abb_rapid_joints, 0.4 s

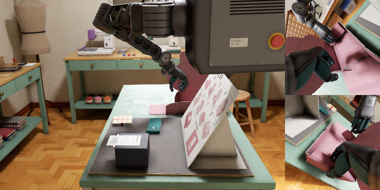R joints 48 34 -67 85 72 -63 -41, 523 -104 868, 0 -19 -98, 14 97 -19, 43, tips 14 17 125, 21 74 125, 4 75 124, -13 72 122. L joints 92 38 -124 95 83 -17 -31, 571 111 921, 39 9 -92, -9 99 6, 34, tips 15 -22 124, 21 -72 125, 4 -71 125, -13 -72 122. Torso joints 439. Base. Camera -870 338 1362, 95 -3 -31, -4 -100 -3
T_ROB_R: MoveAbsJ [48.0,33.7,-67.0,85.1,71.9,-62.8,-40.9], vmax, fine, tool0;
T_ROB_R: g_MoveTo 42.9;
T_ROB_R: Set_thumb [14.4,16.6,124.9];
T_ROB_R: Set_index [21.4,73.7,125.4];
T_ROB_R: Set_middle [4.1,75.3,123.6];
T_ROB_R: Set_ring [-12.6,72.4,121.8];
T_ROB_L: MoveAbsJ [91.8,37.7,-124.3,95.1,83.1,-17.2,-31.3], vmax, fine, tool0;
T_ROB_L: g_MoveTo 34.0;
T_ROB_L: Set_thumb [15.0,-22.4,124.4];
T_ROB_L: Set_index [20.6,-71.6,125.1];
T_ROB_L: Set_middle [4.5,-71.1,124.8];
T_ROB_L: Set_ring [-12.9,-72.1,121.9];
Set_torso [439.3];
Set_base [0.0,0.0,0.0];

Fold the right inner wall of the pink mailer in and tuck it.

T_ROB_R: MoveAbsJ [47.5,33.3,-68.3,83.4,70.8,-63.6,-40.3], vmax, fine, tool0;
T_ROB_R: g_MoveTo 28.4;
T_ROB_R: Set_thumb [15.3,28.5,123.5];
T_ROB_R: Set_index [21.3,69.0,124.9];
T_ROB_R: Set_middle [4.1,71.0,125.2];
T_ROB_R: Set_ring [-12.4,69.8,121.6];
T_ROB_L: MoveAbsJ [85.3,36.9,-121.1,91.1,82.3,-16.9,-36.7], vmax, fine, tool0;
T_ROB_L: g_MoveTo 20.2;
T_ROB_L: Set_thumb [15.1,-30.2,124.4];
T_ROB_L: Set_index [20.6,-64.4,125.1];
T_ROB_L: Set_middle [3.5,-63.9,124.8];
T_ROB_L: Set_ring [-12.9,-61.2,122.0];
Set_torso [441.4];
